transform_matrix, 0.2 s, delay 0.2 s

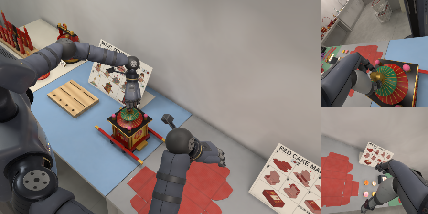R 541 -299 549, 0 0 -100, 100 0 0, 96, tips 15 -12 123, 21 106 124, 4 106 125, -13 107 122, -28 104 102. L 532 269 255, 0 -1 -100, 40 92 -1, 11, tips 15 -29 124, 15 -65 125, 6 -45 63, -10 -42 56, -22 -41 51. Camera 160 -680 1353, 34 59 -73, 89 -45 6
right matrix: 0.001 1.000 -0.001 0.541 1.000 -0.001 -0.001 -0.299 -0.001 -0.001 -1.000 0.549; gripper: 0.096; thumb: 0.015 -0.012 0.123; index: 0.021 0.106 0.124; middle: 0.004 0.106 0.125; ring: -0.013 0.107 0.122; little: -0.028 0.104 0.102
left matrix: -0.916 0.402 -0.003 0.532 0.402 0.916 -0.010 0.269 -0.002 -0.011 -1.000 0.255; gripper: 0.011; thumb: 0.015 -0.029 0.124; index: 0.015 -0.065 0.125; middle: 0.006 -0.045 0.063; ring: -0.010 -0.042 0.056; little: -0.022 -0.041 0.051

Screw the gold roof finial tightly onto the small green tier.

right matrix: 0.001 1.000 -0.001 0.540 1.000 -0.001 0.000 -0.300 0.000 -0.001 -1.000 0.549
left matrix: -0.246 0.969 -0.008 0.532 0.969 0.246 0.005 0.269 0.007 -0.006 -1.000 0.255; gripper: 0.000; thumb: 0.016 -0.044 0.120; index: 0.017 -0.051 0.121; little: -0.021 -0.041 0.051
